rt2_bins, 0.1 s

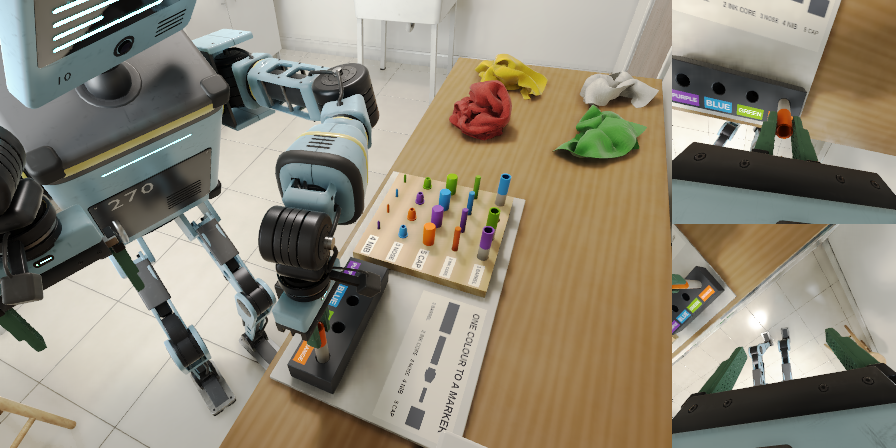R 461 -196 290, 0 0 -100, 0 -100 0, 110. L 590 34 127, 0 1 -100, 41 -91 0, 20. Base. Camera 910 -143 702, -58 42 -70, 66 75 -9

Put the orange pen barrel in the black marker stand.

0 128 128 128 128 128 128 0 128 128 122 128 128 128 254 128 128 128
